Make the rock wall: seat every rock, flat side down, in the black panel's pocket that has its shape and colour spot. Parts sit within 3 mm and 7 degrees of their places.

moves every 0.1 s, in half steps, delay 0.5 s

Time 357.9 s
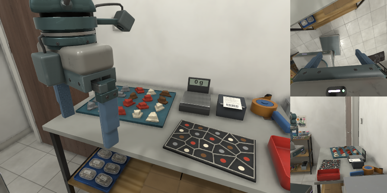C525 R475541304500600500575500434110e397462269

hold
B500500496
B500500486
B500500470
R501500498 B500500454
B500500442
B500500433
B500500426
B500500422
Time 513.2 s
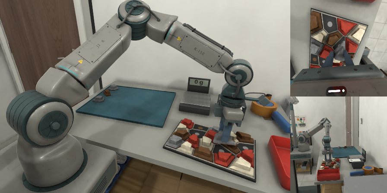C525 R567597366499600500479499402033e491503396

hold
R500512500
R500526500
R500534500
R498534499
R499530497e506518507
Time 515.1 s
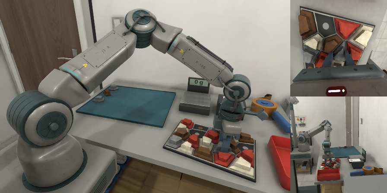C525 R568608366500600500477500403043e495509397

R488456512500498500500
R469456530500496500500
R445464554500494500500e437466529
R424472578500492500500e415466539
R407478594499490502500e401464539
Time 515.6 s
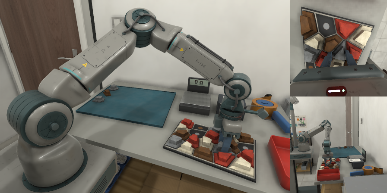C525 R568606366500600500477500403044e495509396

R400482600499488502500e393466533
R398486601500488500500e391470528
R397490603500488500500e391476523
R397490603499488502500e396480517
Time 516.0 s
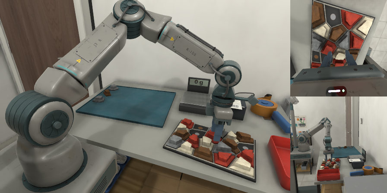C525 R560598374500600500480500402044e487502399

R397492603499490502500e400484512
R397494603500490500500e402490509
R397496603500488500500e405496506
R397498603499488502500e413500503
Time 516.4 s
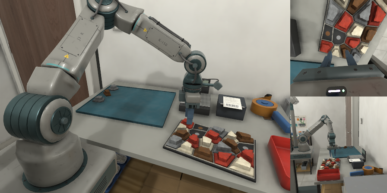C525 R539595394500600500488500401044e465495406

R397498603501488503500e418504503
R397498603502488501500e422510502
R397500603500488500500e427514502
R397502603500488500500e434520501
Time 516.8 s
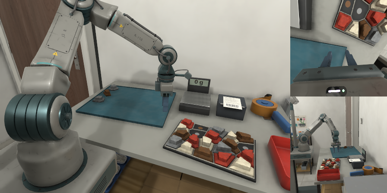C525 R516593418500600499497499400044e439492409

R398504601500488500500e439524503
R398504601502490501500e445528506
R397506603501490503500e452532509
R397508603501488503500e459536512
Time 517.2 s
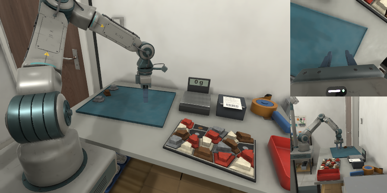C525 R497593437500600499504499400044e426493409

R398512601500488500500e463540514
R398514601500488500500e469546519
R402518596500488500500e477550522
R413522586502490501500e485552524
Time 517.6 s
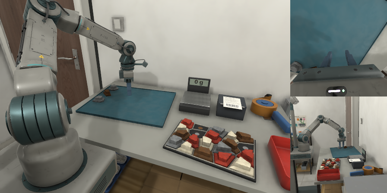C525 R476593458500600499512499401044e413498410

R436526565502492501500
R460526541
R482518520
R495508506
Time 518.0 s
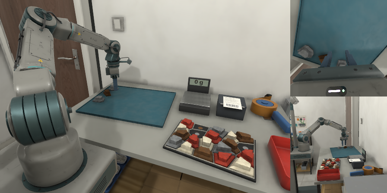C525 R455596479500600499521499402044e405506413

hold
hold
hold
R502508501500498500511
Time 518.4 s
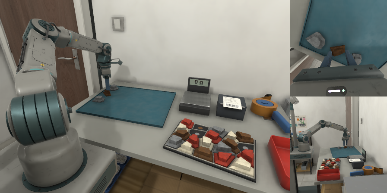C525 R443601492500600499525499403044e403517418

R502518501
R502526501
R500528500
R500524500
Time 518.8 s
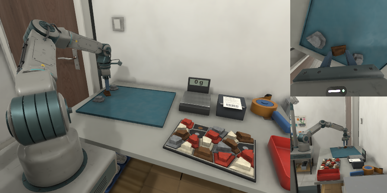C525 R443601492500600499525499403044e403517418

R500516500
hold
R501502498
hold
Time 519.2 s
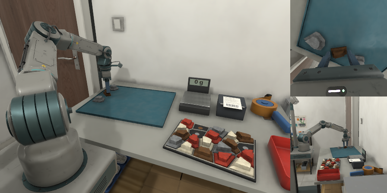C525 R443605492500600499526499403055e403518419

R500500500
R500500500500500500460
R500500500500500500460
R500500500500500500463
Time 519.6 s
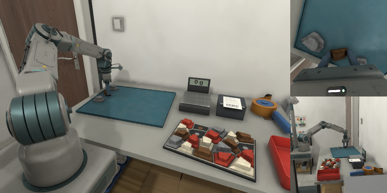C525 R443608492500600499526499403055e403520419

hold
hold
hold
hold
hold
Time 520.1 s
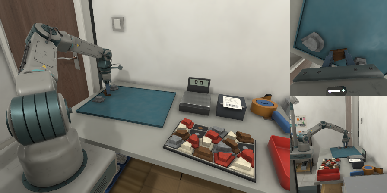C525 R443608492500600499526499403037e403520419

R500490500
R503476497
R517464486502496501500
R537460471500494500500e506466487
R566462451500488500500e514458484
R589466434500484500500e525450483
R603472421500482500500e536446483
R610476416498482499500e544448485
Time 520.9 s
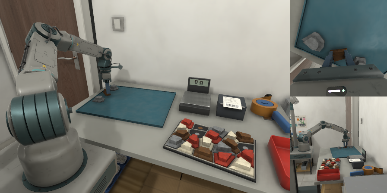C525 R443606492500600499526499403037e403518419

R611480414498482499500e552454486
R613482415498480499500e556460488
R613486415500480500500e562464488
R613488415500480500500e566468490
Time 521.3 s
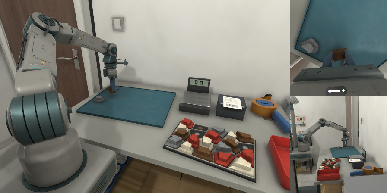C525 R455599483500600500534500406037e406510416

R612490412500480500500e570472490
R611490414498480499500e573476489
R611492414498480499500e577482489
R613494415500480500500e579488489
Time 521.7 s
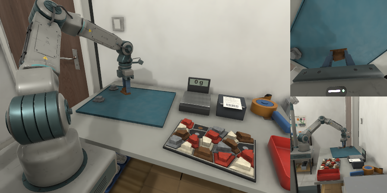C525 R480594463500600500548500412037e420498412

R614496413501480498500
R614498413501480498500
R611500414500480500500
R611502414500482500500e590510485
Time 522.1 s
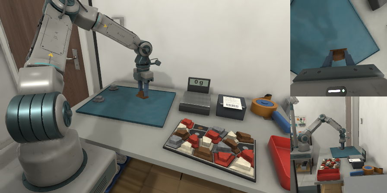C525 R503592445500600499560500420037e435493410

R611506414498482499500e590518485
R610510416499480497500e592520480
R601516422501482498500e589522478
R585520433500486500500e577526480
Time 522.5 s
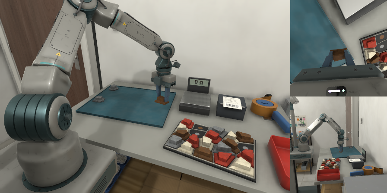C525 R523592429500600500570500428037e449491408

R557524456500490500500e555524485
R530522476
R512512492501498498500
R503504497
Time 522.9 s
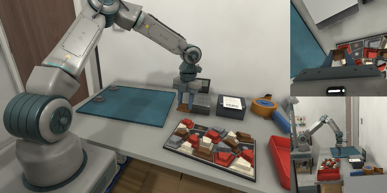C525 R546593412500600499579499439037e468494404

hold
hold
R498512499
R498524499
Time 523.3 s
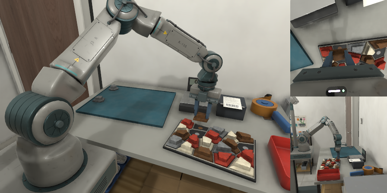C525 R559598401500600499583500445037e480499401

R501534498
R500534500
R500530500
R500522500
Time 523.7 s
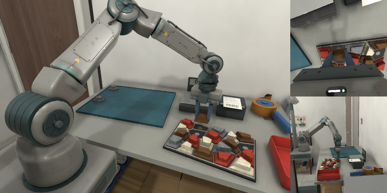C525 R559598401500600500584500445037e481499401

R500516500
R500508500
R500504500
hold
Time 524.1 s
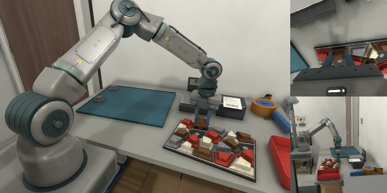C525 R559604401500600499584500445037e483502402

hold
R500500500500500500512
hold
hold
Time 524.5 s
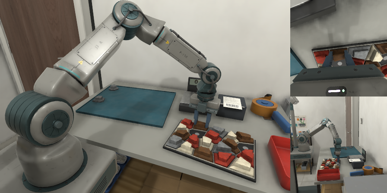C525 R559608401500600499584500445037e484503402

hold
R500494500
R500482500
R495466502500498500500
R486456507500494500500e474476499
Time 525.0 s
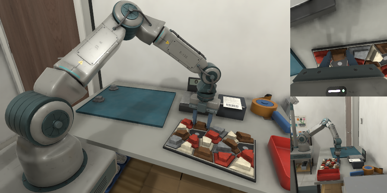C525 R559608401500600499584499445049e484504402

R465456519500484500500
R435464537500470500500
R407470550500458500500
R387476561500450500500e414448496
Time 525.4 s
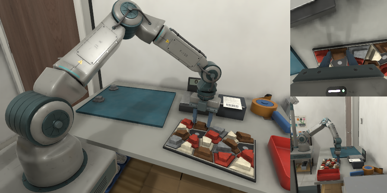C525 R559606401500600499584499445049e483503402

R380482567497446501500e412454496
R378486568497444501500e416460491
R378488568499444502500e421462486
R376490567500444500500e426468484
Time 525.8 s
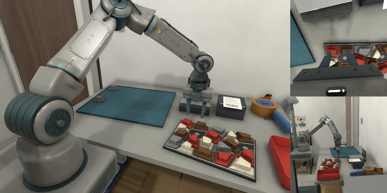C525 R547597407501600500593499463049e471493401

R376494567500444500500e433472483
R376496567499444502500e437478485
R378496568499444502500e442484487
R376500567499444502500e445490491
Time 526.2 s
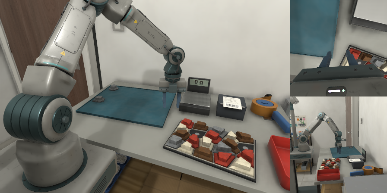C525 R522594421501600499600499501049e454484399

R376502567499444502500e450494493
R376502567500444500500e452500498
R378504568502444501500e455504502
R376506567502444501500e457510507
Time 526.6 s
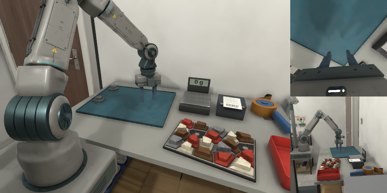C525 R497593435501600499591500541049e440479396

R378510566499444502500e459516514
R378512568499444502500e459522519
R384518564500448500500
R396524556502454501500
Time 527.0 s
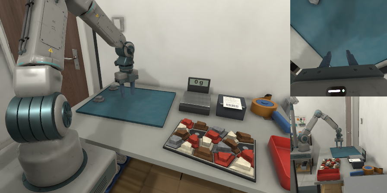C525 R471593450501600499568500573049e430479395

R420526541502464501500
R451526526501478503500
R477520512499490502500
R493510506500496500500
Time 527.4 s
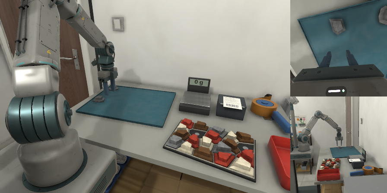C525 R449595462501600499538501592049e423482398

hold
hold
hold
hold
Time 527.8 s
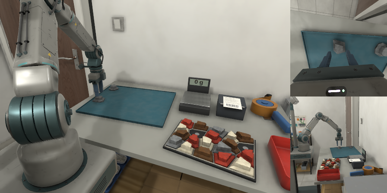C525 R435601470500600499517501599049e418488403

R501508498
R501518498
R500528500
R500530500
R500524500
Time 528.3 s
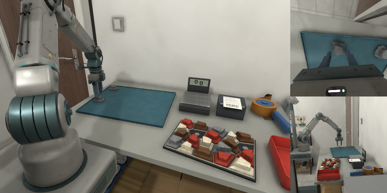C525 R434601470501600499516501599049e418488403

R500518500
hold
hold
hold
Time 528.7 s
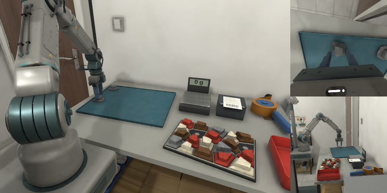C525 R435605470501600499516501599049e418490405

hold
hold
R500500500500500500460
R500500500500500500460
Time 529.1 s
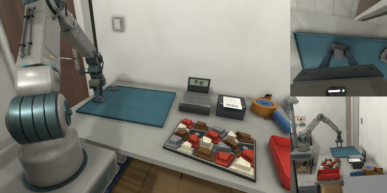C525 R434608470501600499516501599049e418491406

R500500500500500500460
R501502498500500500490
R501502498500500500490
R501502498500500500490
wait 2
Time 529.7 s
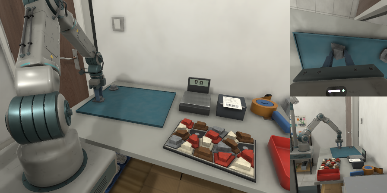C525 R434608470501600499516501599031e418491406

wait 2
R500490500e493496497
R503476497500502500500e493490490
R518466488500510500500
R539464476500522500500
R565468459500538500500
R586470444500552500500
R603476432500560500500e530470472
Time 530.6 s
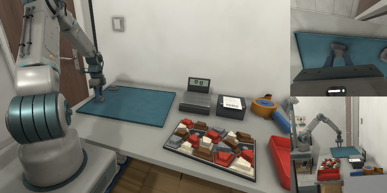C525 R435607470501600499516501599030e418491406

R613478430500564500500e531474475
R613482428498566499500e533478480
R614484426498566499500e535482485
R614486426498564499500e538488489
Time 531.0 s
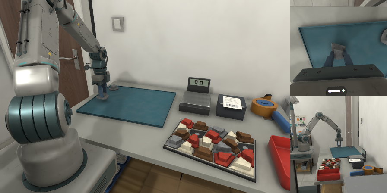C525 R444600463501600500535500594030e420486401

R616488427500566500500e538492493
R616490427500566500500e540498498
R616490427500566500500
R615492424498566499500
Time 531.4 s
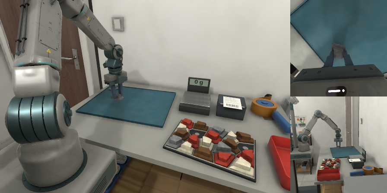C525 R470596447500600499577500564030e429479395

R615492424498566499500
R614494426499564497500e553516515
R614494426501564498500e555522518
R614496426501566498500e562528519
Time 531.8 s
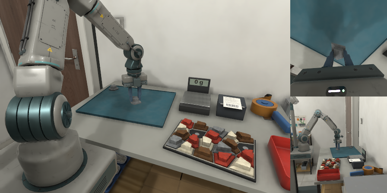C525 R490594434500600500596500527030e435478394

R615496424500566500500e571534519
R617498425500566500500
R616498427500566500500
R614500426500566500500
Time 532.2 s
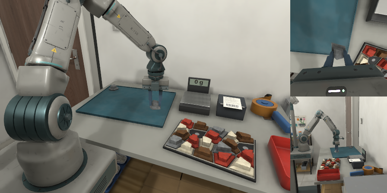C525 R514592418500600499598500481030e446480396

R613502424501566498500e588552504
R613504424499566497500
R614504426498566499500
R614506426500564500500
